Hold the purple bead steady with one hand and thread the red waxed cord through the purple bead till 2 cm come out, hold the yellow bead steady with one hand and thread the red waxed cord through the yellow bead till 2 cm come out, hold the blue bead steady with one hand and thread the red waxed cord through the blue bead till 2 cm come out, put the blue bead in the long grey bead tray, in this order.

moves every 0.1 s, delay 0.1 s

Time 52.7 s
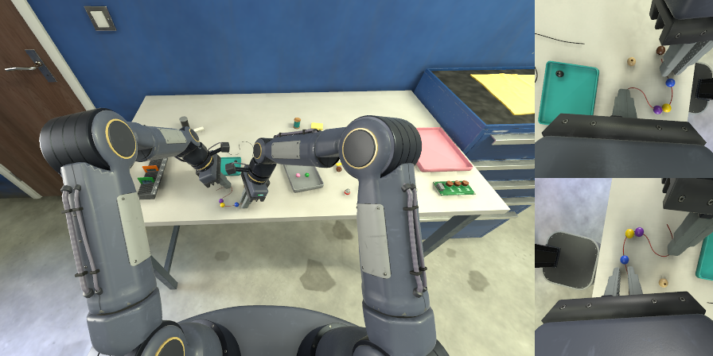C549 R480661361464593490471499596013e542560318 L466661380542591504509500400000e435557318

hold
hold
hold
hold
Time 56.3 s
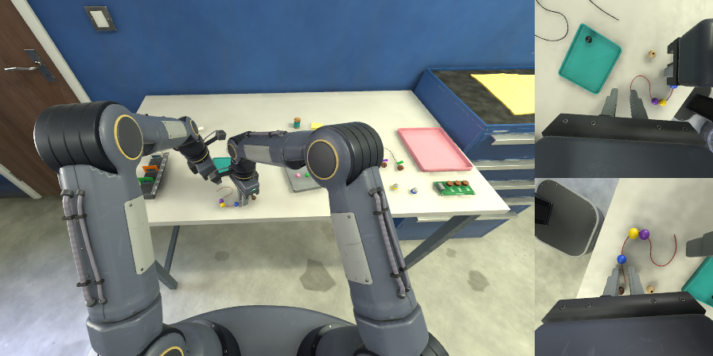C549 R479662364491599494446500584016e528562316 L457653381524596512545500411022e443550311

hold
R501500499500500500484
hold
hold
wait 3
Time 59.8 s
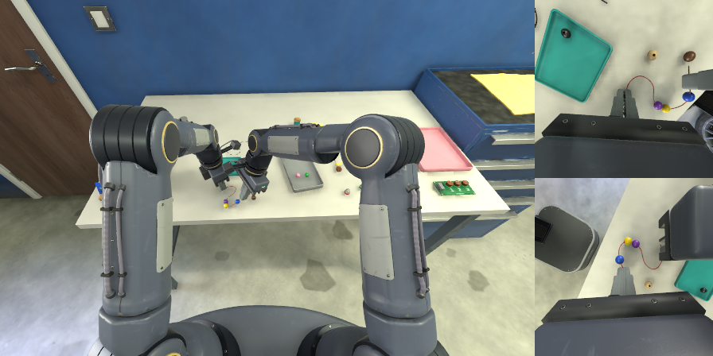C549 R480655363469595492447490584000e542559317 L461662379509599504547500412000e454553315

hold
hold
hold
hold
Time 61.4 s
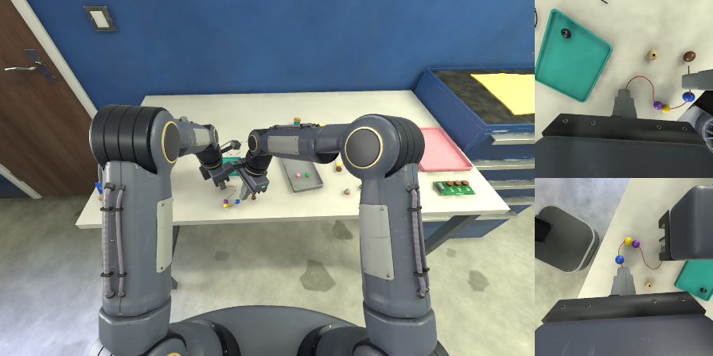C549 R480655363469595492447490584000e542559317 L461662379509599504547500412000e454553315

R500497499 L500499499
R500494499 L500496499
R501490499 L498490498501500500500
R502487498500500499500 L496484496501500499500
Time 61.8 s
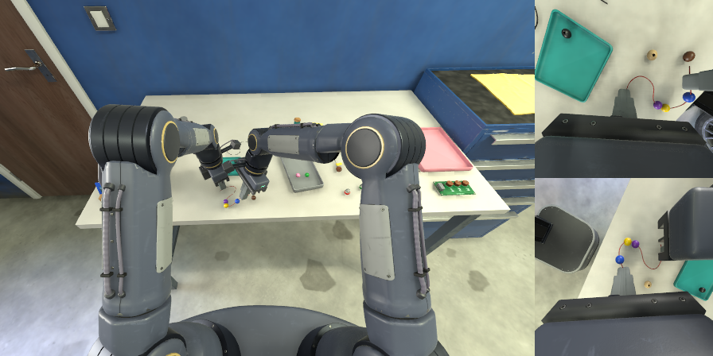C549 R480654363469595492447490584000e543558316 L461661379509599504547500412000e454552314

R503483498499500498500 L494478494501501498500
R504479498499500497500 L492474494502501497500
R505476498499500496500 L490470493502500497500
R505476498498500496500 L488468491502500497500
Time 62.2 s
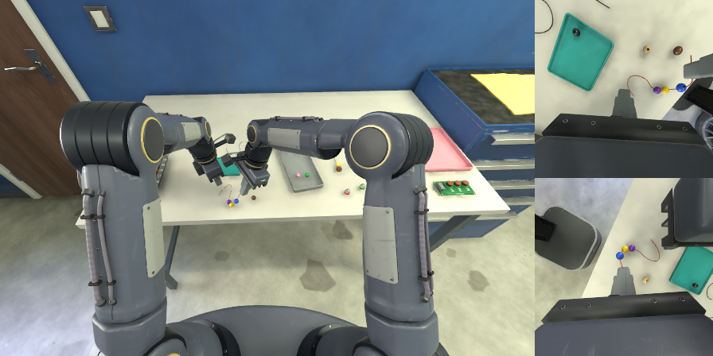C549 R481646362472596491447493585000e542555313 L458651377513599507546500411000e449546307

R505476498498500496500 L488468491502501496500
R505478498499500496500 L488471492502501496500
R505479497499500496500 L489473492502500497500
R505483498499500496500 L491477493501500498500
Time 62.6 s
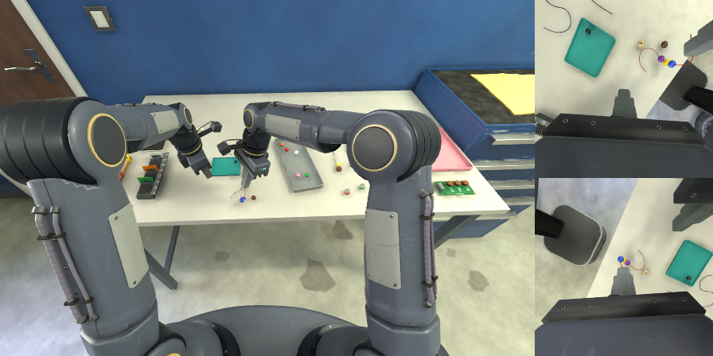C549 R483636362478597489447498585000e541552310 L452638373518598510546501411000e442541298

R503489499 L495486495
L499495498500500499500
L501499499
hold
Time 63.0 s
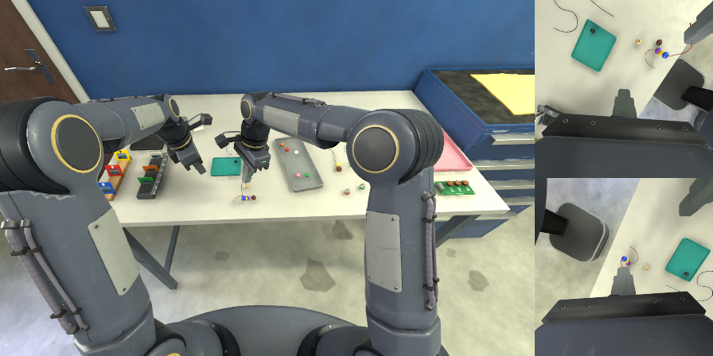C549 R484632362481597488447500585000e541551309 L450633372520597510546500411000e440539296

hold
hold
hold
hold
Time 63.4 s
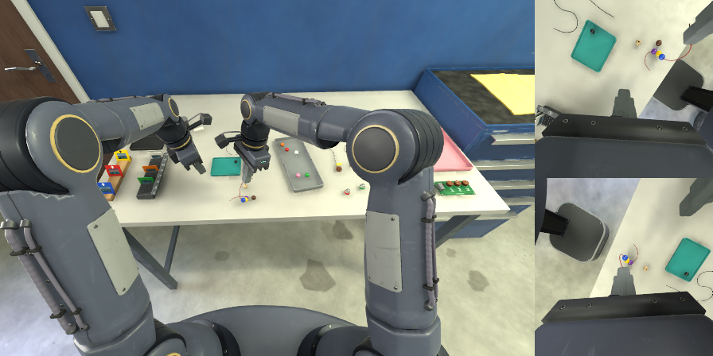C549 R484632362481597488447500585000e541551309 L450633372520597510546500411000e440539296

hold
hold
hold
hold
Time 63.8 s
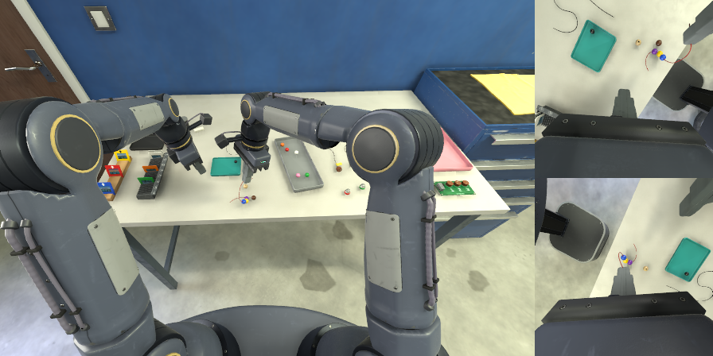C549 R484632362481597488447500585000e541551309 L450633372520597510545500411000e440539296

hold
hold
hold
hold
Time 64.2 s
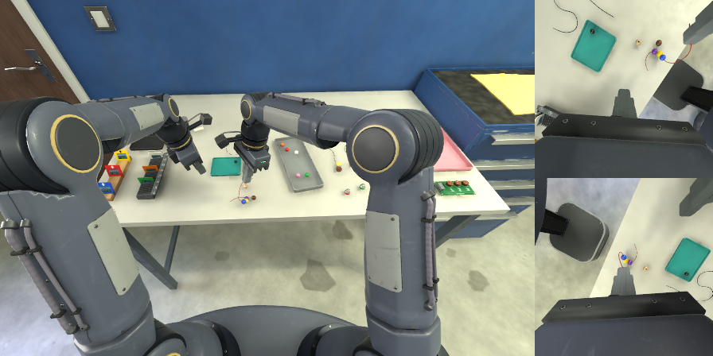C549 R484632362481597488447500585000e541551309 L450633372520597510545500411000e440539296

hold
hold
hold
hold
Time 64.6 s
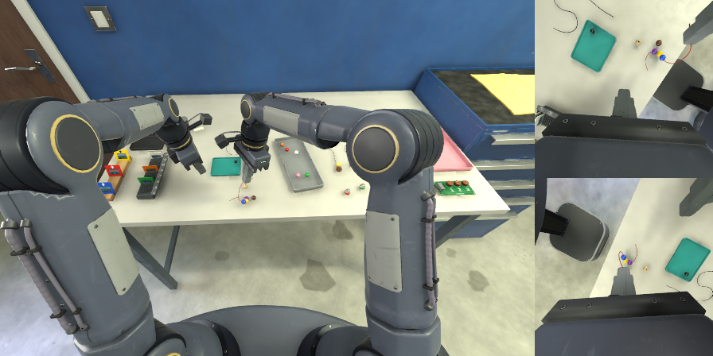C549 R484632362481597488447500585000e541551309 L450633372520597510546500411000e440539296

hold
hold
hold
hold
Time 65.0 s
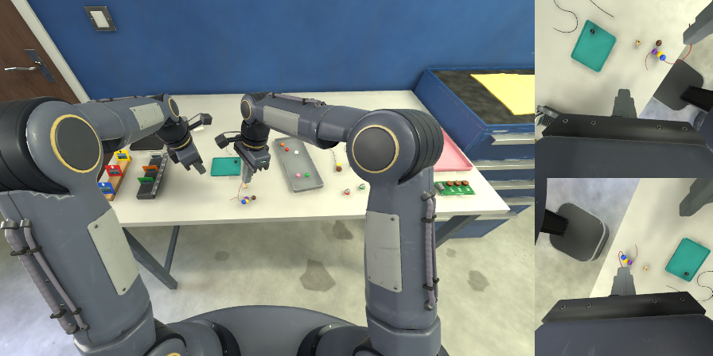C549 R484632362481597488447500585000e541551309 L450633372520597510546500411000e440539296

hold
hold
hold
hold
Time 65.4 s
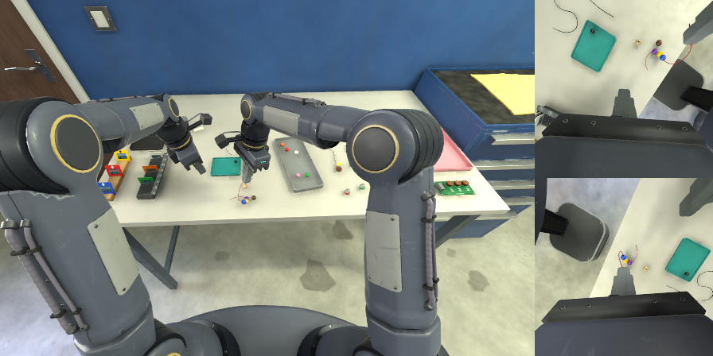C549 R484632362481597488447500585000e541551309 L450633372520597510546500411000e440539296

hold
hold
hold
hold
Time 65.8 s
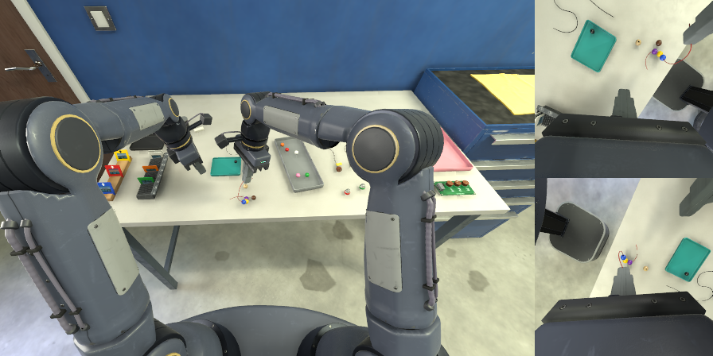C549 R484632362481597488447500585000e541551309 L450633372520597510545500411000e440539296

hold
hold
hold
hold
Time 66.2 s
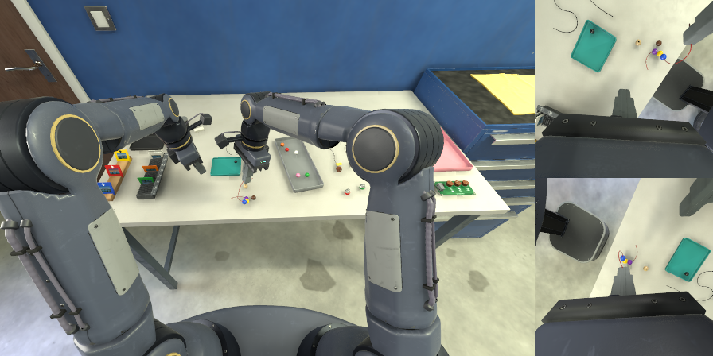C549 R484632362481597488447500585000e541551309 L450633372520597510546500411000e440539296

hold
hold
hold
hold
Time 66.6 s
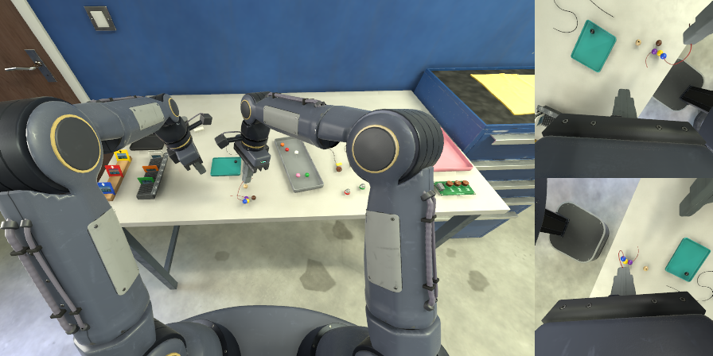C549 R484632362481597488447500585000e541551309 L450633372520597510546500411000e440539296

hold
hold
hold
hold
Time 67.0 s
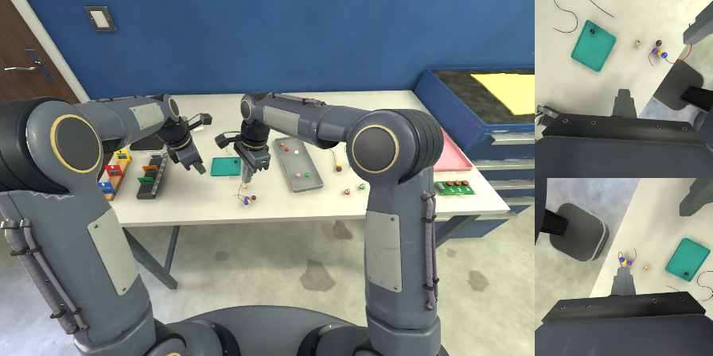C549 R484632362481597488447500585000e541551309 L450633372520597510546500411000e440539296

hold
hold
hold
hold
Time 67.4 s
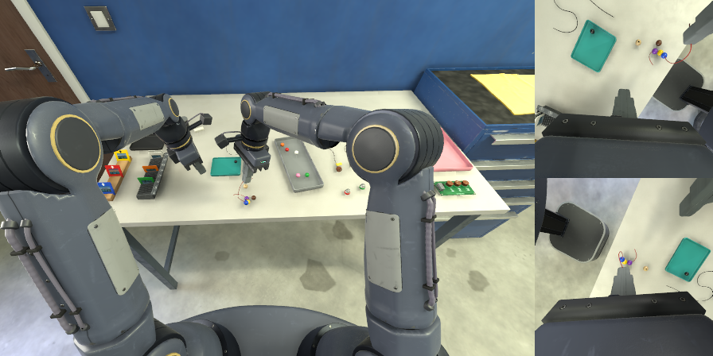C549 R484632362481597488447500585000e541551309 L450633372520597510545500411000e440539296

hold
hold
hold
hold
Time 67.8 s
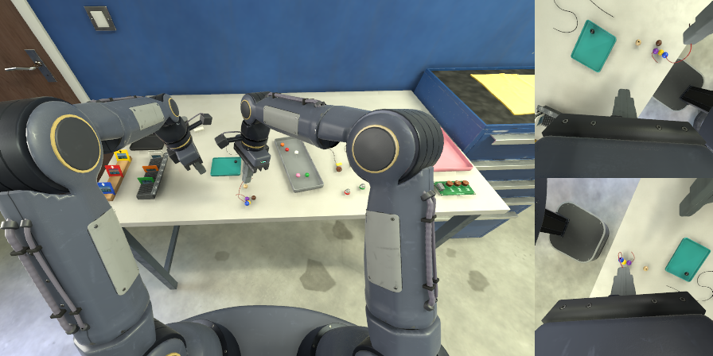C549 R484632362481597488447500585000e541551309 L450633372520597510546500411000e440539296

hold
hold
hold
hold
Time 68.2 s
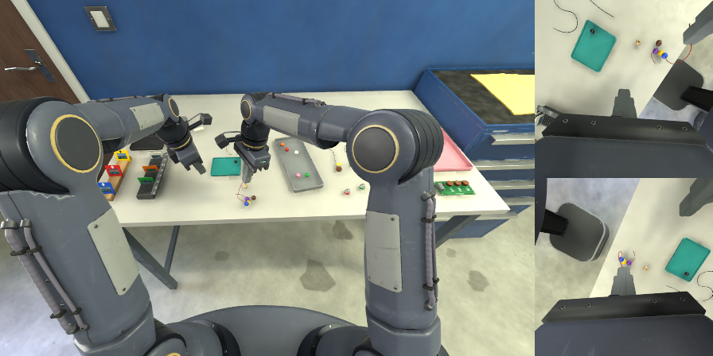C549 R484632362481597488447500585000e541551309 L450633372520597510545500411000e440539296

hold
hold
hold
hold
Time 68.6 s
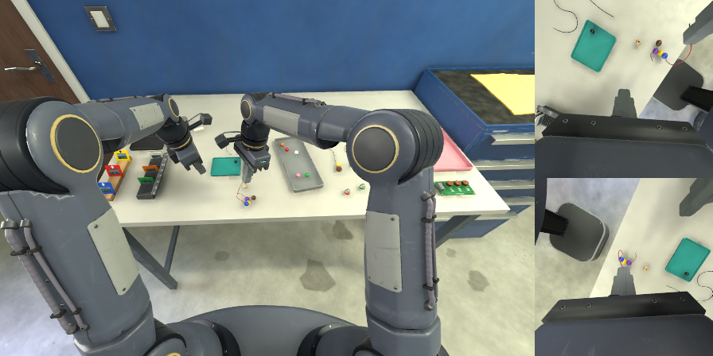C549 R484632362481597488447500585000e541551309 L450633372520597510546500411000e440539296

hold
hold
hold
hold
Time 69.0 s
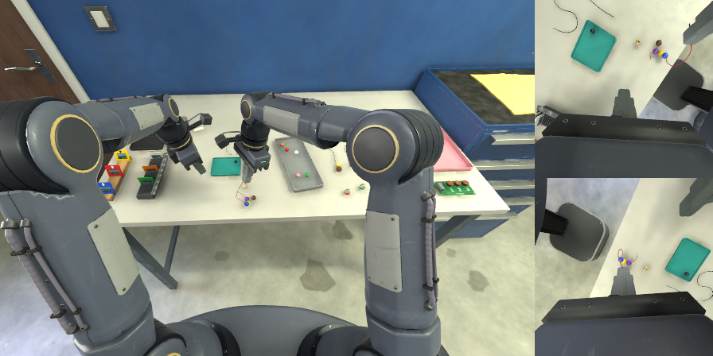C549 R484632362481597488447500585000e541551309 L450633372520597510546500411000e440539296

hold
hold
hold
hold
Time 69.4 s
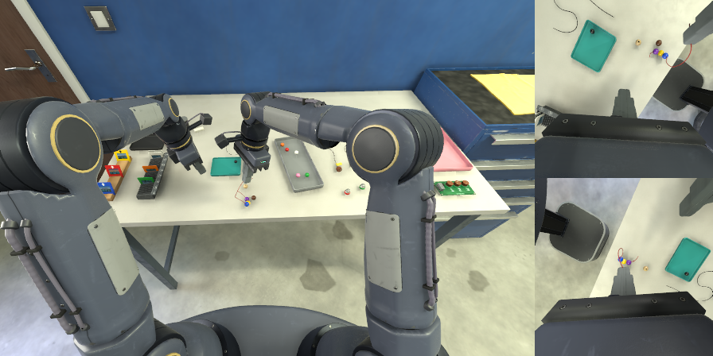C549 R484632362481597488447500585000e541551309 L450633372520597510545500411000e440539296

hold
hold
hold
hold
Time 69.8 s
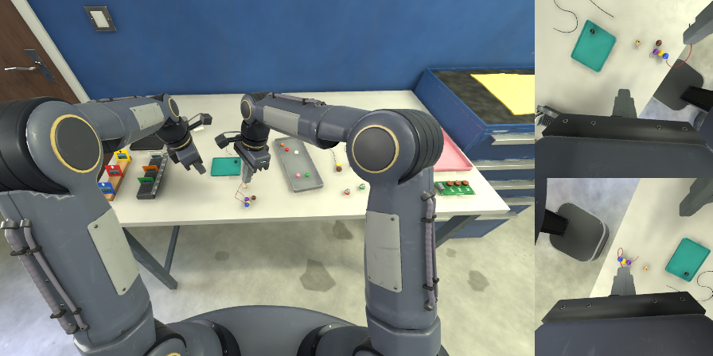C549 R484632362481597488447500585000e541551309 L450633372520597510546500411000e440539296

hold
hold
hold
hold
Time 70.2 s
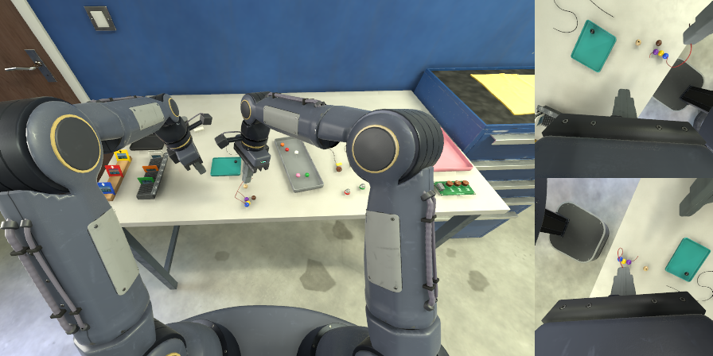C549 R484632362481597488447500585000e541551309 L450633372520597510546500411000e440539296

hold
hold
hold
hold
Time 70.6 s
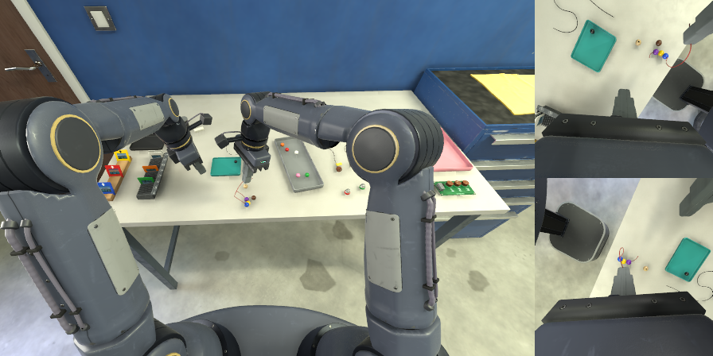C549 R484632362481597488447500585000e541551309 L450633372520597510546500411000e440539296

hold
hold
hold
hold
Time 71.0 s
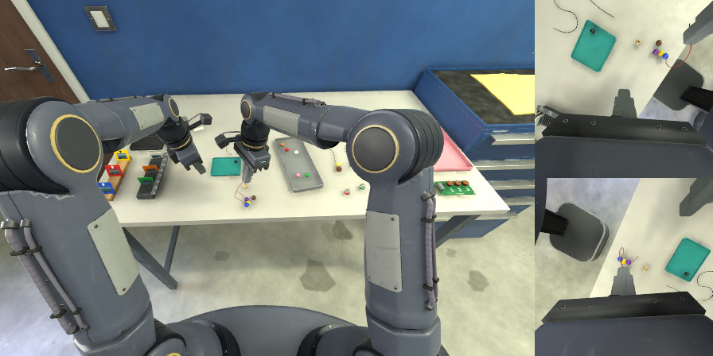C549 R484632362481597488447500585000e541551309 L450633372520597510546500411000e440539296

hold
hold
hold
hold
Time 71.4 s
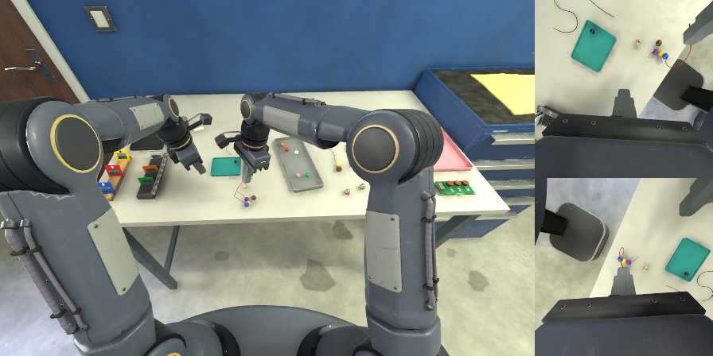C549 R484632362481597488447500585000e541551309 L450633372520597510546500411000e440539296

hold
hold
hold
hold
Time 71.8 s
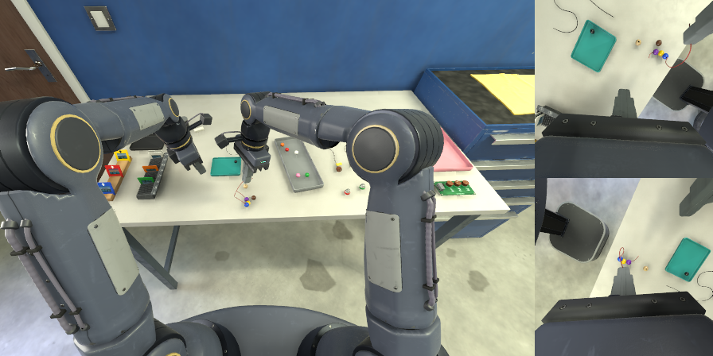C549 R484632362481597488447500585000e541551309 L450633372520597510546500411000e440539296

hold
hold
hold
hold
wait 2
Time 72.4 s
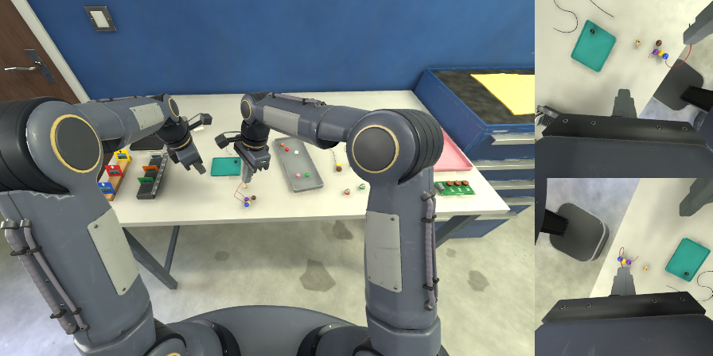C549 R484632362481597488447500585000e541551309 L450633372520597510546500411000e440539296

L505503499501503497522
L511508498502506493500
L518514497504510486500
L523518496505514481500
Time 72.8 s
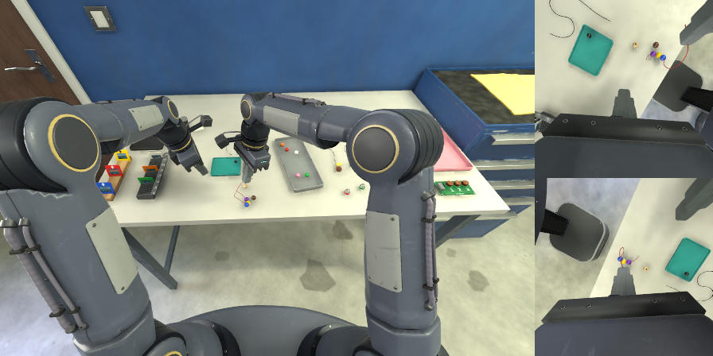C549 R484632362481597488447500585000e541551309 L454635372528595511540499408000e437541298

L526521495505516478500
L529522495506517477500
L529522494506518477500
L527520493505516479500
